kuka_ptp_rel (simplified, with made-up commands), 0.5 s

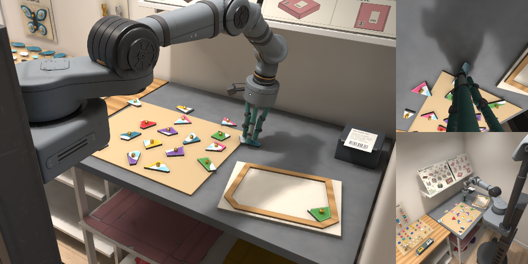R joints 42 -29 79 53 -7 59 -20, 646 -183 32, 0 13 -99, -27 -96 -12, 24. Torso joints 858. Base. Camera -350 -589 666, 74 45 -50, 52 -85 1

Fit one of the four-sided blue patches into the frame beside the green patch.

PTP_REL {A1 -0.12, A2 0.24, A3 0.32, A4 -0.30, A5 0.01, A6 0.11, A7 -0.17}
GRIP(0.0)
